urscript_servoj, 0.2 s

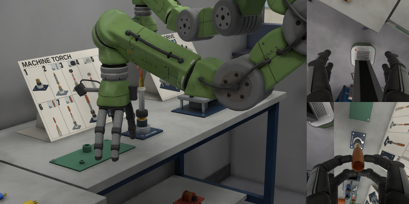R joints 43 25 41 52 107 163 78, 466 -560 1069, 0 0 -100, 97 -24 0, 20, tips 19 -17 131, 18 19 131, -18 5 129, -18 -5 129. L joints -18 -44 80 76 122 146 -130, 375 100 987, 0 0 -100, 0 -100 0, 126, tips 18 74 147, 18 -74 147, -18 -74 147, -18 74 147. Torso joints 810. Base. Camera 64 1147 1363, 20 -95 -25, -98 -21 -1
servoj([0.7546, 0.4375, 0.7207, 0.9036, 1.8688, 2.8385, 1.3584]) # right
rq_move(214) # right
set_thumb([0.019, -0.017, 0.131]) # right
set_index([0.018, 0.019, 0.131]) # right
set_middle([-0.018, 0.005, 0.129]) # right
set_ring([-0.018, -0.005, 0.129]) # right
servoj([-0.3160, -0.7601, 1.3891, 1.3217, 2.1212, 2.5466, -2.2755]) # left
rq_move(0) # left
set_thumb([0.018, 0.074, 0.147]) # left
set_index([0.018, -0.074, 0.147]) # left
set_middle([-0.018, -0.074, 0.147]) # left
set_ring([-0.018, 0.074, 0.147]) # left
set_torso([0.810])
set_base([0.000, 0.000, 0.0000])

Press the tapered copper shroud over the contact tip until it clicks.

servoj([0.7545, 0.4480, 0.6881, 0.9121, 1.8792, 2.8249, 1.3701]) # right
rq_move(244) # right
set_thumb([0.018, 0.001, 0.119]) # right
set_index([0.018, -0.010, 0.111]) # right
set_middle([-0.018, -0.019, 0.109]) # right
set_ring([-0.018, 0.018, 0.111]) # right
set_base([0.000, 0.000, -0.0001])
